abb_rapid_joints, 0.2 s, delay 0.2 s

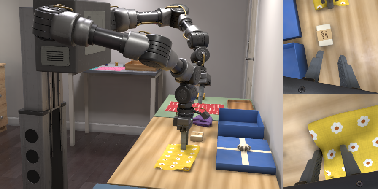R joints 79 -7 -115 66 -66 -2 -15, 512 -1 13, 0 -3 -100, 1 -100 3, 37. L joints 99 40 -122 103 -40 12 -137, 523 203 151, 1 -43 -90, -93 32 -16, 30. Torso joints 782. Base. Camera 757 -1477 523, -27 94 -20, 96 28 1
T_ROB_R: MoveAbsJ [78.5,-6.5,-114.6,66.3,-65.7,-1.9,-15.4], vmax, fine, tool0;
T_ROB_R: g_MoveTo 36.7;
T_ROB_L: MoveAbsJ [98.8,39.7,-122.4,102.6,-39.7,12.2,-137.2], vmax, fine, tool0;
T_ROB_L: g_MoveTo 29.8;
Set_torso [781.7];
Set_base [0.0,0.0,0.0];

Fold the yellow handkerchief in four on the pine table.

T_ROB_R: MoveAbsJ [78.6,-5.0,-114.6,68.0,-65.6,-2.6,-15.4], vmax, fine, tool0;
T_ROB_R: g_MoveTo 20.5;
T_ROB_L: MoveAbsJ [98.8,39.7,-122.4,102.5,-39.8,12.3,-137.2], vmax, fine, tool0;
